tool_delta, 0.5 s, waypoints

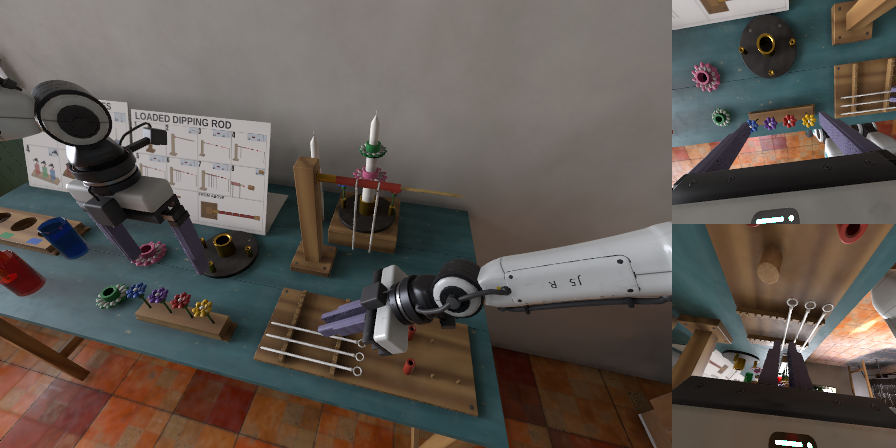R -14 494 251, -69 71 16, -23 0 -97, 14. L -303 383 318, 0 100 0, 98 0 -22, 128. Base. Camera 553, 0 68 73, 100 0 0

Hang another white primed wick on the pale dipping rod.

R527500529500500500500 L500500500 B500500500
